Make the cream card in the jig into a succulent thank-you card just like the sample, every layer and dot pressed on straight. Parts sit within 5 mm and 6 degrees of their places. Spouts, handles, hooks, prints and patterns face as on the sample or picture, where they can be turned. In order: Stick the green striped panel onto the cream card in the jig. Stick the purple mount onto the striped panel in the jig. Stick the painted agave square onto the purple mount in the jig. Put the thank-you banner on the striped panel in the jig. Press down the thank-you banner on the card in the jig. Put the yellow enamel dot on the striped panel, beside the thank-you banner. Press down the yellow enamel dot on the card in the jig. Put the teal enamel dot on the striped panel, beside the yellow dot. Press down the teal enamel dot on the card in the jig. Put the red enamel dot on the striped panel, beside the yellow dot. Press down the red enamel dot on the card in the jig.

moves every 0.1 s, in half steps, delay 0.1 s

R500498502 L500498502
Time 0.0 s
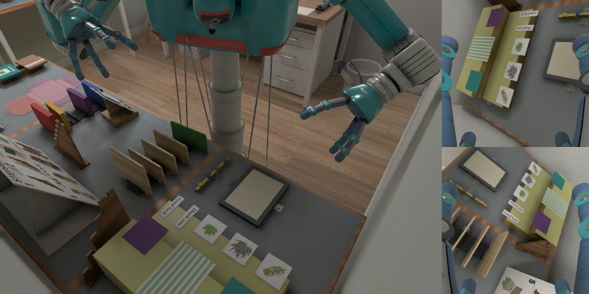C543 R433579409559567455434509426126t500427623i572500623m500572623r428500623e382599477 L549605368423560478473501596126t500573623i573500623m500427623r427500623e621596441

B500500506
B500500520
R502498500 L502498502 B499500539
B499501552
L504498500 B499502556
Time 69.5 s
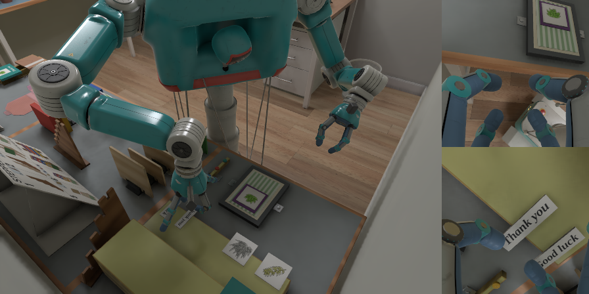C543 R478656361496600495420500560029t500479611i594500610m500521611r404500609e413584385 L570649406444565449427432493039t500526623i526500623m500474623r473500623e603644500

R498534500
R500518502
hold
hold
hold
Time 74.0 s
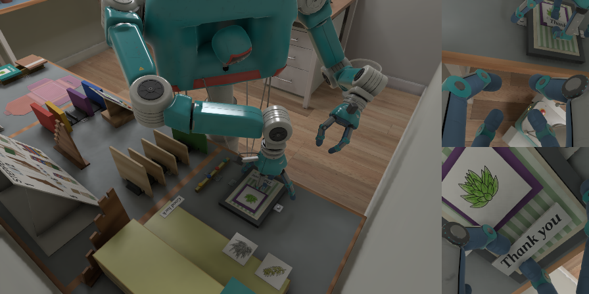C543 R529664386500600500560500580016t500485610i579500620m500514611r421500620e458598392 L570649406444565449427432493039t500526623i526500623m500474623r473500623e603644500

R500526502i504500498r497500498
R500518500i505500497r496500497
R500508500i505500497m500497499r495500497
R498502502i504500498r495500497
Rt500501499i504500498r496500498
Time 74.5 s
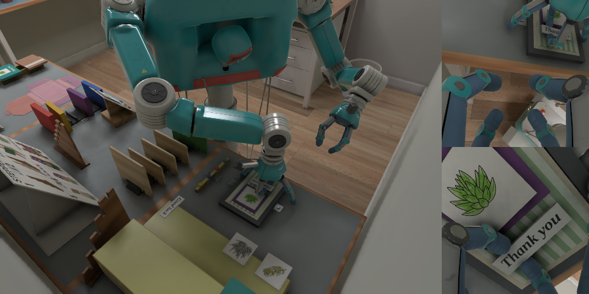C543 R529669385499600500560500580017t500485611i584500617m500515612r416500617e459601394 L570649406444565449427432493039t500526623i526500623m500474623r473500623e603644500

Rm500497498r497500498
Ri501500499m500498499
Rt500501500i499500500m500499500r501500500
R500496500t500499500i498500501m500501500r502500501
Rt500498500i499500501m500503500
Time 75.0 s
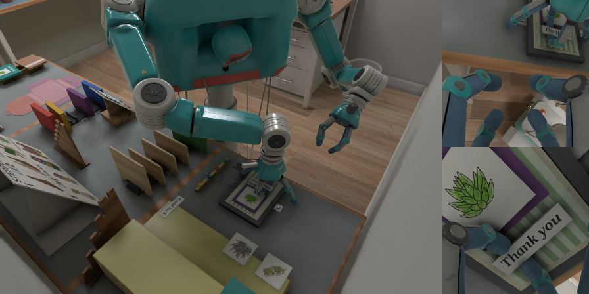C543 R529669386499600500560500580017t500484611i587500616m500515612r413500616e459601394 L570649406444565449427432493039t500526623i526500623m500474623r473500623e603644500

Rt500496500m500504500
Rm500504500
Rt500497500
R500494502
R500492502
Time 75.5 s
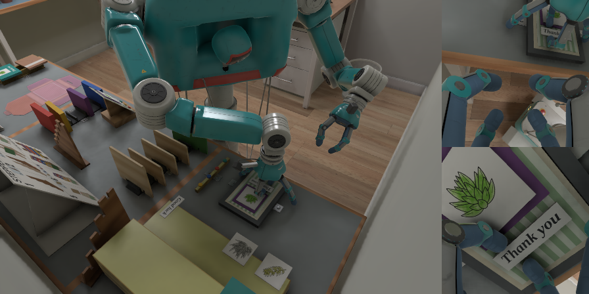C543 R529669386499600500560500580025t500481610i587500616m500519612r414500616e459601394 L570649406444565449427432493039t500526623i526500623m500474623r473500623e603644500

R500486500t500500501i502500499m500501500r498500499
R500480500i506500496r494500496
Ri507500495r493500495
R498494502i506500495m500500499r493500494
Ri503500497r494500496
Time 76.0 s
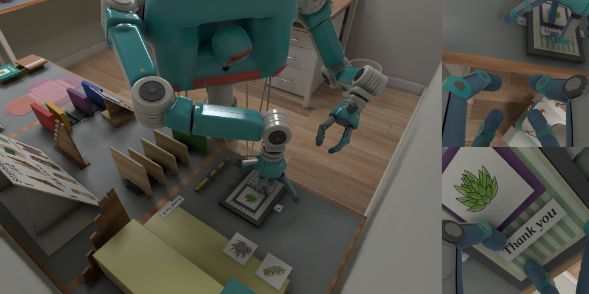C543 R529666386500600500560500580027t500480611i592500613m500520612r409500613e458600393 L570649406444565449427432493039t500526623i526500623m500474623r473500623e603644500

Ri504500497
R500498506502498498500
R498498526506498494500r499500499
R496500544510500490500
R496508534
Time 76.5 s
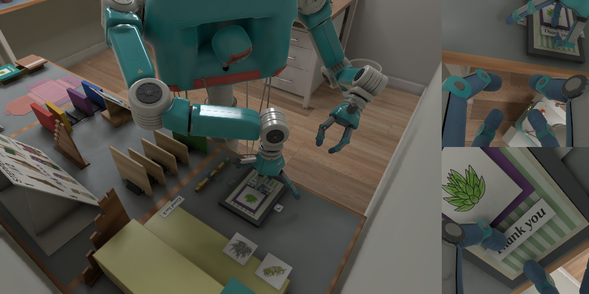C543 R528666391504600505560494580026t500480611i596500609m500520611r404500609e455601392 L570649406444565449427432493039t500526623i526500623m500474623r473500623e603644500

R498514512
R500514504502500500500
R500508500
R500508500
R500508502
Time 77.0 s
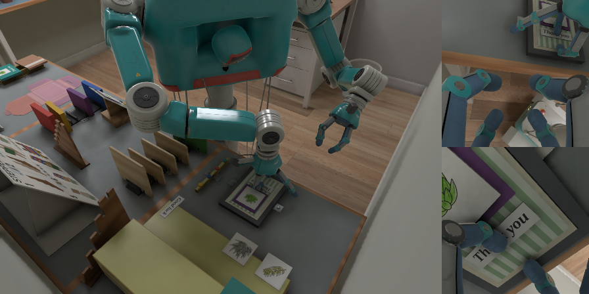C543 R528669392504600506560493580025t500481609i596500609m500520611r404500608e455603393 L570649406444565449427432493039t500526623i526500623m500474623r473500623e603644500

R500510502
R498512500t500498503
R498514500t500497504
R500516502t500496505
R500514502t500495506
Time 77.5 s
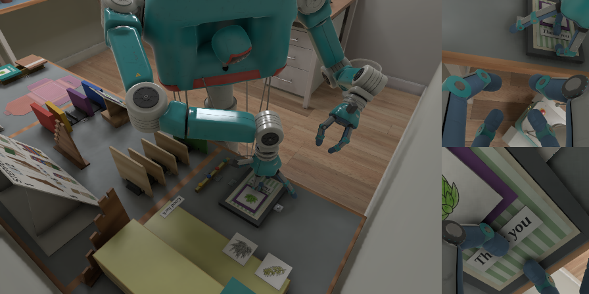C543 R528670391504600505560493580023t500483607i596500609m500520611r404500608e454603393 L570649406444565449427432493039t500526623i526500623m500474623r473500623e603644500

Rt500494507
Rt500494508
Rt500493509
Rt500496507m500498500
R502504506t500498503i499500500m500495497r501500501
R504494508t500503500i496500503m500488493r503500503
R504484506t500509495i495500504m500482488r505500504
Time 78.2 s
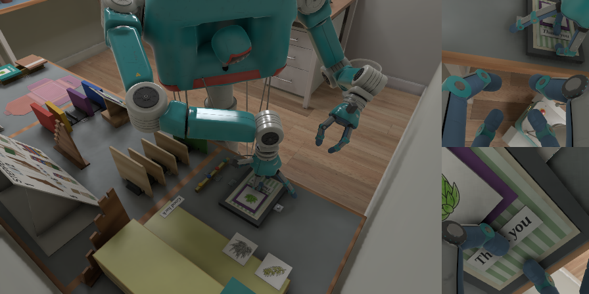C543 R528669392504600505560494580022t500483609i595500609m500518610r404500608e454603393 L570649406444565449427432493039t500526623i526500623m500474623r473500623e603644500

R500472502500498500500t500509495i495500504m500487492r505500504
R486466500500490500500t500496504i503500497m500508506r498500498
R470470500500480500500t500492506i505500496
R446482497498462498500i505500496
R426492497498446498500
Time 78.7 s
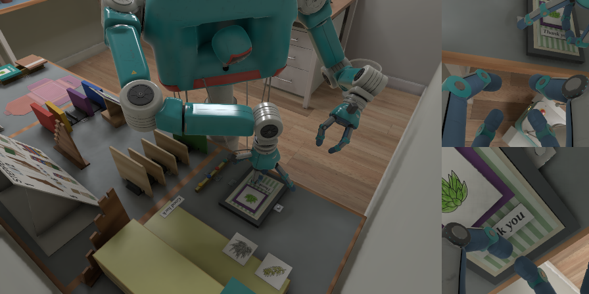C543 R524663392504600505550493586017t500484610i595500609m500514609r405500610e448599389 L570649406444565449427432493039t500526623i526500623m500474623r473500623e603644500

R416498497498440500500
R414500497498438502500
R414498497496438500500
R414498497496438500500
R414498497498438500500
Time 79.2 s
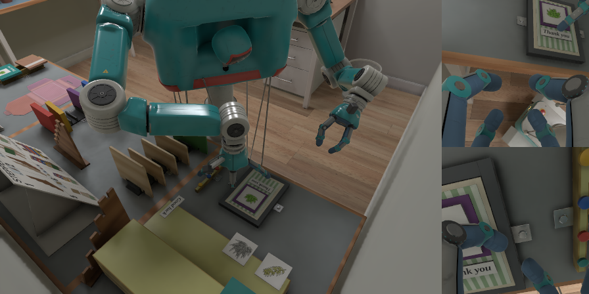C543 R503663391502600503501497600023t500482611i596500609m500518611r404500609e431596386 L570649406444565449427432493039t500526623i526500623m500474623r473500623e603644500

R418498497498442502500
R430498497498450502500
R446498497498460500500
R470496500500476500500
R490498500
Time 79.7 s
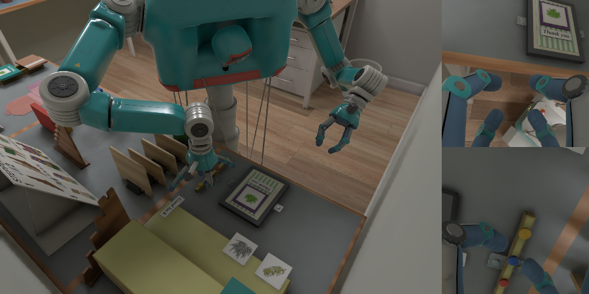C543 R483663390500600500452500588023t500482611i596500609m500518611r404500609e413591386 L570649406444565449427432493039t500526623i526500623m500474623r473500623e603644500

R500498500500500500500
hold
R500500502
R498516502498502500500
R498530502
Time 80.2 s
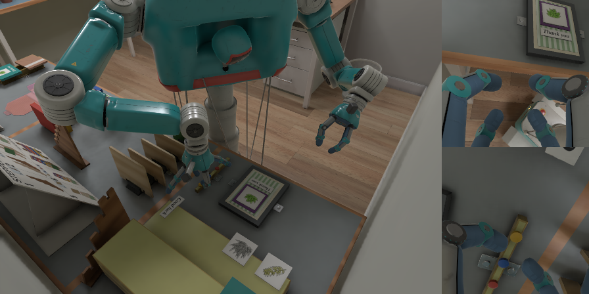C543 R481664390500600500450500587023t500482611i596500609m500518611r404500609e412591386 L570649406444565449427432493039t500526623i526500623m500474623r473500623e603644500

R498532502
R500524502
R500512502
R500502500
hold
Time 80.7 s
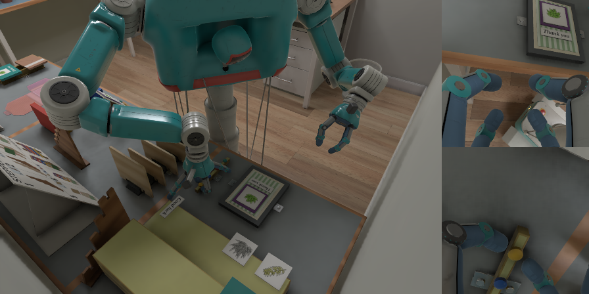C543 R481670390500600500450500587023t500482611i596500609m500518611r404500609e412595387 L570649406444565449427432493039t500526623i526500623m500474623r473500623e603644500

hold
Rt500505500m500496500
Rm500495500
Rt500505500
Rt500505500m500495500
Rt500501499m500497499
Rt500502498i496500503m500495497r503500503
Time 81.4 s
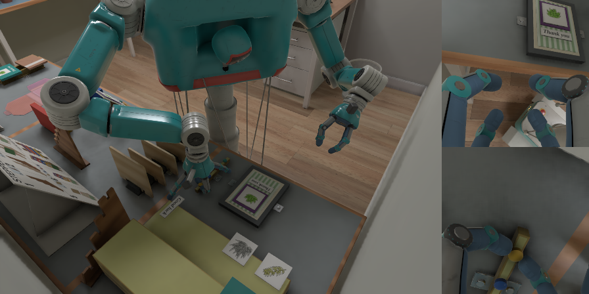C543 R481670390500600500450500587011t500488611i596500609m500513611r404500609e412595387 L570649406444565449427432493039t500526623i526500623m500474623r473500623e603644500

Rt500502498i495500504r504500504
Rt500503499i495500504r505500504
Ri495500504r505500504
Ri495500504r504500503
Ri495500504r505500504
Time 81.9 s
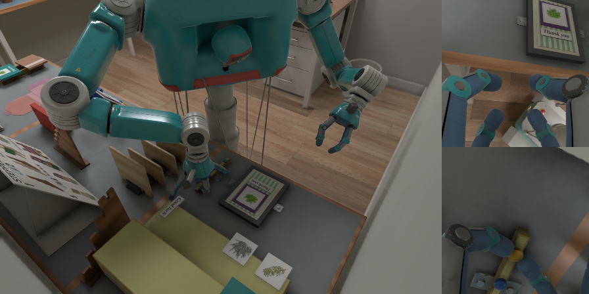C543 R481670390500600500450500587010t500488611i590500613m500512611r410500613e412595387 L570649406444565449427432493039t500526623i526500623m500474623r473500623e603644500

Ri495500504r505500503
R500496502
Ri498500501r501500500
R500494502i500500499r503500501
hold
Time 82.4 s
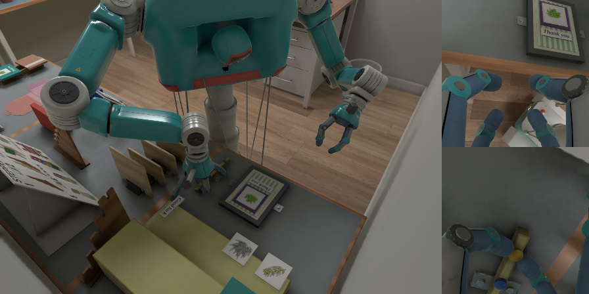C543 R481670390500600500450500587010t500488611i585500618m500512611r415500617e412594387 L570649406444565449427432493039t500526623i526500623m500474623r473500623e603644500

R500492500i498500501
R502488500i498500501m500496498r500500501
R516474502i500500501m500497499r498500500
R536460504500504502500i501500499r498500499
R568464507500512502500i502500499r499500499
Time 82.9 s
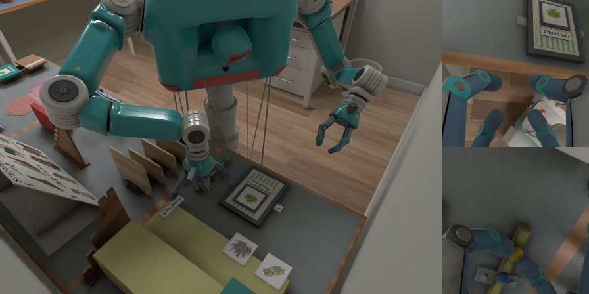C543 R483667390501600500450500587009t500489611i584500618m500511611r416500618e413593387 L570649406444565449427432493039t500526623i526500623m500474623r473500623e603644500

R594480507498520504500r498500498
R604494507498526504500
R606502509498530504500
R604504509498532504500
R604504509496532504500
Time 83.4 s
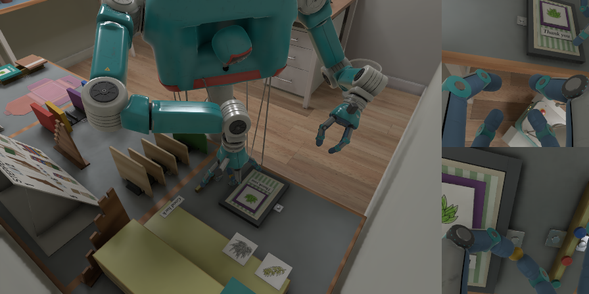C543 R510663392496600500471499596009t500489611i586500616m500512611r414500616e444596387 L570649406444565449427432493039t500526623i526500623m500474623r473500623e603644500

R594504509496530504500
R578502507498524504500
R542500504500514502500
R512498502
hold
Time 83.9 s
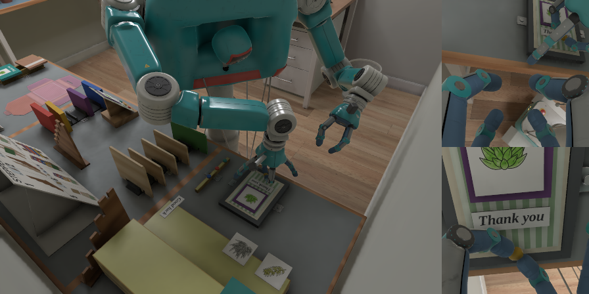C543 R529665393492600500492500600009t500489611i586500616m500512611r413500616e462597394 L570649406444565449427432493039t500526623i526500623m500474623r473500623e603644500

hold
R500510502498498500500
R500520502498496500500
R500522502
R500516502t500501499i501500499
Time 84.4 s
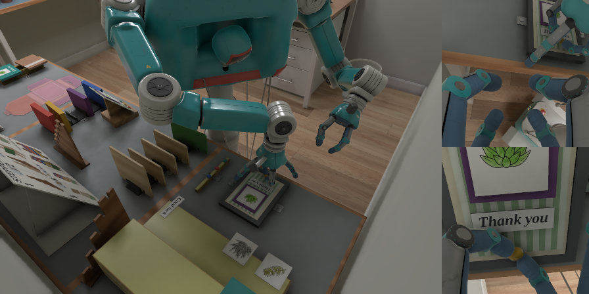C543 R529668393493600499490501600009t500489611i586500616m500512611r413500616e462599394 L570649406444565449427432493039t500526623i526500623m500474623r473500623e603644500

R500508502r499500500
Ri502500499
Ri502500499r499500499
Rt500501500i502500499r499500499
Rm500498499
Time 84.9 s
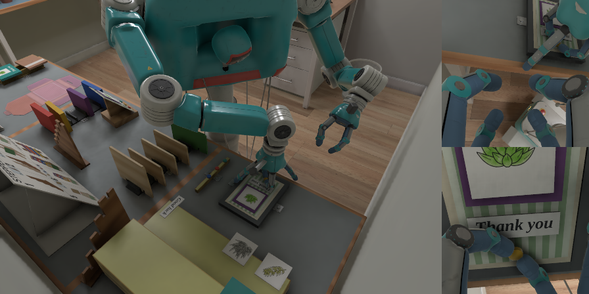C543 R529669393493600499490501600009t500489611i588500615m500511611r412500615e462600395 L570649406444565449427432493039t500526623i526500623m500474623r473500623e603644500

Ri499500500m500499500r499500500
R498496500t500499500m500501500
Rt500498500m500502500r501500501
Rt500496500m500504500
Rt500495500m500505500
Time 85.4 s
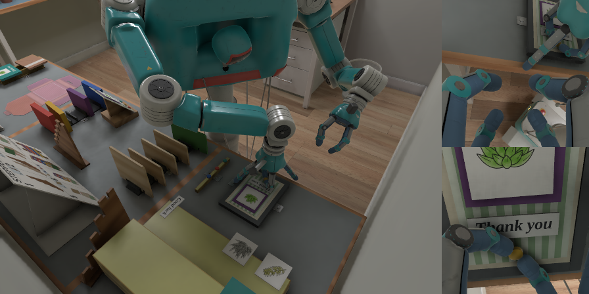C543 R529669393493600499490501600012t500487611i587500615m500513611r412500615e462600395 L570649406444565449427432493039t500526623i526500623m500474623r473500623e603644500

R500496502t500495500i504500498m500505500r496500497
R500494500t500496500i507500495r494500495
R500490500t500497500r493500495
R500486500i504500496r495500496
R500482502i502500498
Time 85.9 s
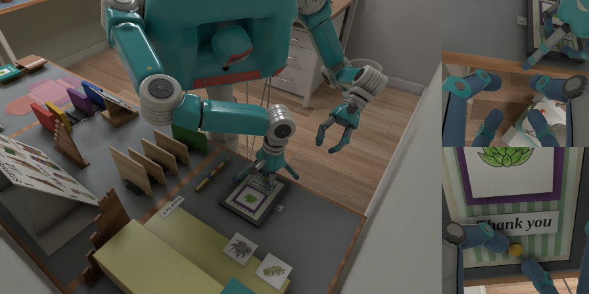C543 R529668393493600499490501600022t500482611i592500612m500518611r408500612e462599394 L570649406444565449427432493039t500526623i526500623m500474623r473500623e603644500

R500486502t500501500i505500496r498500498
hold
hold
R498494482494500490500r498500498
R498494468488500484500
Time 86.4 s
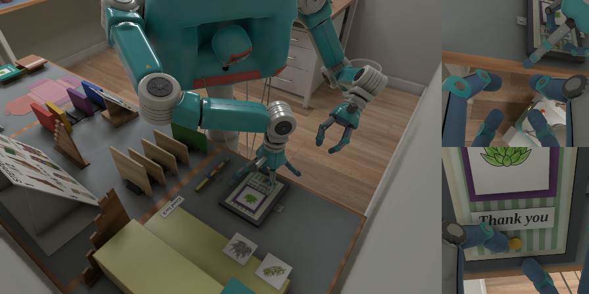C543 R529666393493600499490501600023t500482611i595500610m500518611r405500610e462598394 L570649406444565449427432493039t500526623i526500623m500474623r473500623e603644500

R498504476492500488500
R500514492496500496500
R500514502
R500508504
R500506502
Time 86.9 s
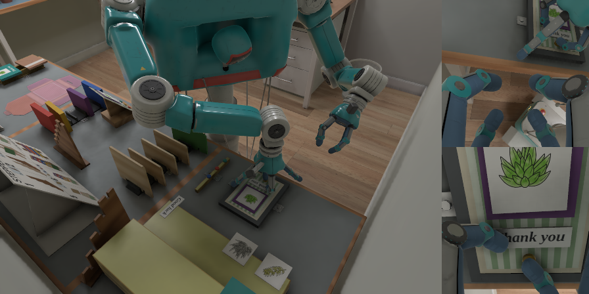C543 R529668389501600493491507599022t500482611i596500609m500517610r405500610e458599392 L570649406444565449427432493039t500526623i526500623m500474623r473500623e603644500

R500508502m500502502
R498508502
R498508502m500504504
Rm500505505
Rm500506506
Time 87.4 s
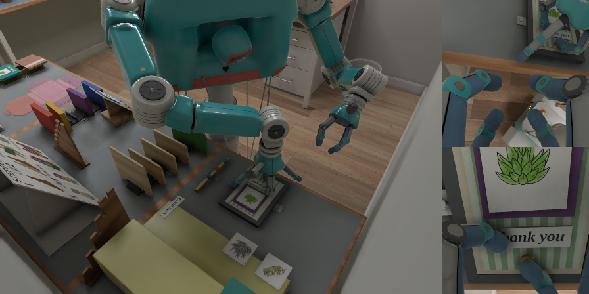C543 R529669389501600493491507599019t500482611i596500609m500515607r405500610e458599393 L570649406444565449427432493039t500526623i526500623m500474623r473500623e603644500

Rm500507507
hold
Rm500508508
R498500498m500509508
R498494496m500510509
R500484496m500510508
R496476502
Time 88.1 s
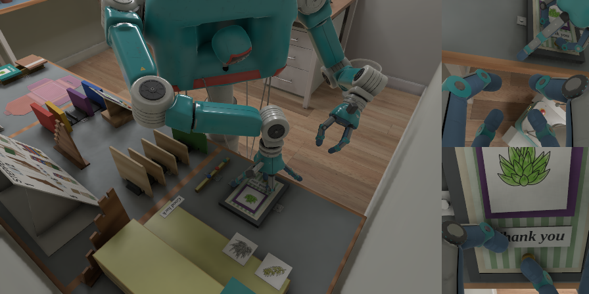C543 R529668389501600493491507599021t500482611i596500609m500517611r405500610e458599392 L570649406444565449427432493039t500526623i526500623m500474623r473500623e603644500

R482470516500490500500
R464472530502480500500m500497497
R442482549504468502500m500494495
R423494565506458504500m500494495
R417500571506454502500
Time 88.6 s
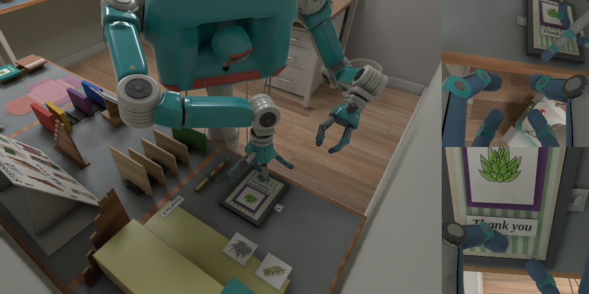C543 R521662395502600494476506597026t500482611i596500609m500522614r405500610e450596389 L570649406444565449427432493039t500526623i526500623m500474623r473500623e603644500

R417500571506454502500
R425498563506458502500m500499499
R442500551506466502500
R466500532504480502500e482492496
Re498494498
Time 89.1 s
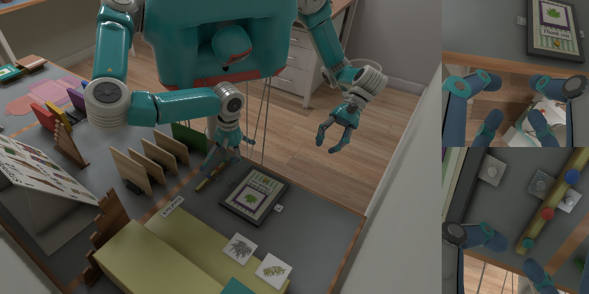C543 R499663413501600500439500579023t500482611i596500609m500519611r405500610e434595385 L570649406444565449427432493039t500526623i526500623m500474623r473500623e603644500

hold
hold
R498516502
R498532504
R498532504
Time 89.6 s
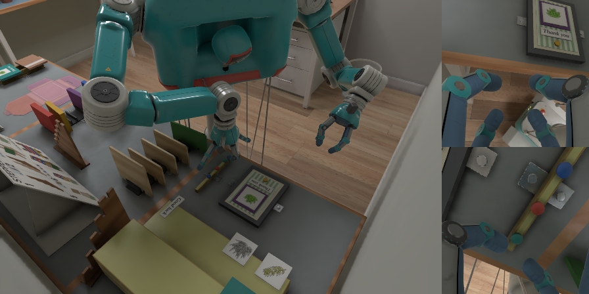C543 R499664414500600500438500579023t500482611i596500609m500518611r405500610e434595386 L570649406444565449427432493039t500526623i526500623m500474623r473500623e603644500

R500524502
R500514500
R500502500
hold
hold
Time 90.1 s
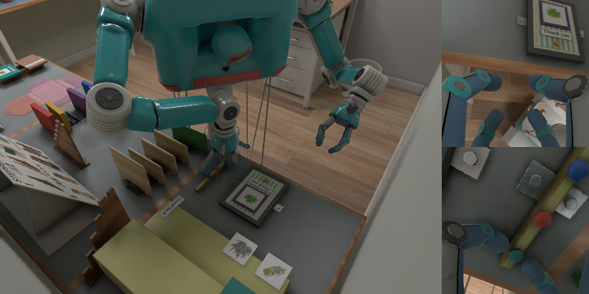C543 R499670414500600500438500579023t500482611i596500609m500518611r405500610e434599387 L570649406444565449427432493039t500526623i526500623m500474623r473500623e603644500

Rt500504500m500495500r499500499
hold
Rt500504500m500495500
Rt500504501m500495500
Rt500501500m500499499
Rt500502499i499500501m500496498r500500499
